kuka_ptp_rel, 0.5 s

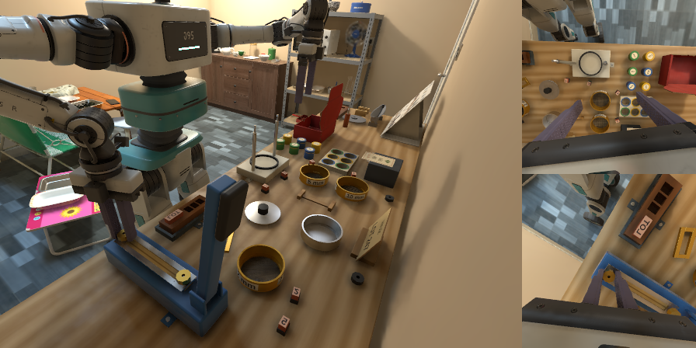R joints 64 105 -96 136 71 -64 112, 223 -407 81, 0 0 -100, 97 23 0, 26. L joints 94 46 -76 101 96 -106 56, 458 224 296, 0 0 -100, 0 100 0, 128. Torso joints 408. Base. Camera 662 -696 524, -30 80 -52, 92 38 5

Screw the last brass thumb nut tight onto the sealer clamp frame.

R: PTP_REL {A1 1.53, A2 -0.03, A3 -1.28, A4 -0.04, A5 0.06, A6 -0.41, A7 18.40}
R: GRIP(15.5)
